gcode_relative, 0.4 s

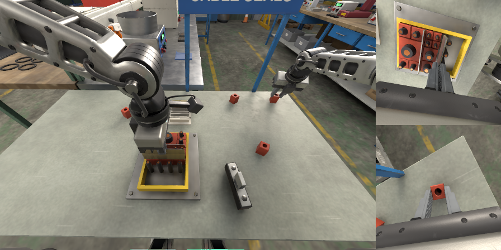R 642 -424 45, 36 -10 -93, -28 -96 0, 26. L 300 68 121, 0 0 -100, -100 1 0, 3. Base. Head 0 49. Camera 118 0 420, 66 0 -75, 0 -100 0

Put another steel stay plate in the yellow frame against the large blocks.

T1 G91 G1 X0.0 Y0.0 Z0.0 A0.0 B0.0 C0.0 S19.2
T2 G91 G1 X0.7 Y0.0 Z-26.9 A0.0 B0.0 C0.0 S0.1
